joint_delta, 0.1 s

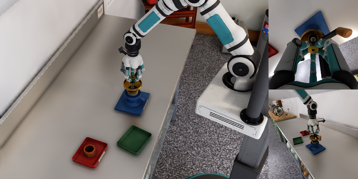R joints -6 36 105 0 39 168, 582 61 183, 0 0 -100, -95 -31 0, 26, tips 0 -21 146, 20 -6 145, 12 17 145, -13 17 146, -20 -7 145. Torso joints 894. Base. Camera -195 1241 1335, 41 -63 -66, -84 -55 0

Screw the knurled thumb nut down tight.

R499499499500501499485t500509495i490505495m492490494r507489493l511502495 B500500500
